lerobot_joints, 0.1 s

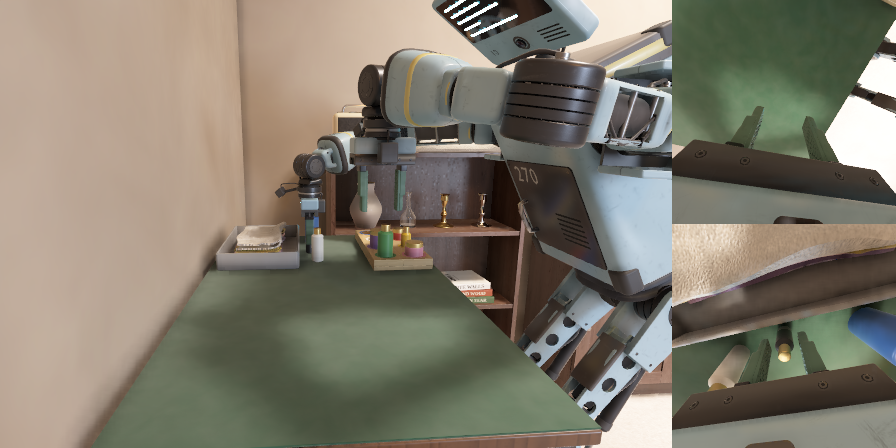R joints 116 33 -110 66 98 -71 32, 623 -281 44, 0 0 -100, 0 -100 0, 38. L joints 119 35 -82 102 -86 98 -17, 498 153 212, 0 -1 -100, -99 -10 0, 55. Torso joints 406. Base. Camera 643 916 338, -8 -98 -21, -100 8 0
{"right_j1.pos": 116.4, "right_j2.pos": 32.8, "right_j3.pos": -110.2, "right_j4.pos": 65.9, "right_j5.pos": 98.1, "right_j6.pos": -71.2, "right_j7.pos": 32.0, "right_grip.pos": 35, "left_j1.pos": 119.1, "left_j2.pos": 35.5, "left_j3.pos": -82.5, "left_j4.pos": 101.8, "left_j5.pos": -86.0, "left_j6.pos": 98.1, "left_j7.pos": -17.5, "left_grip.pos": 50, "t1.pos": 406.2, "forward.pos": 0.0, "left.pos": 0.0, "turn_left.pos": 0.0}

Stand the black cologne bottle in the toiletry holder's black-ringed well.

{"right_j1.pos": 116.5, "right_j2.pos": 32.9, "right_j3.pos": -110.2, "right_j4.pos": 66.0, "right_j5.pos": 98.1, "right_j6.pos": -71.3, "right_j7.pos": 32.0, "right_grip.pos": 32, "left_j1.pos": 119.1, "left_j2.pos": 35.5, "left_j3.pos": -82.5, "left_j4.pos": 101.8, "left_j5.pos": -86.0, "left_j6.pos": 98.1, "left_j7.pos": -17.5, "left_grip.pos": 50, "t1.pos": 406.2, "forward.pos": 0.1, "left.pos": -0.1, "turn_left.pos": 0.0}
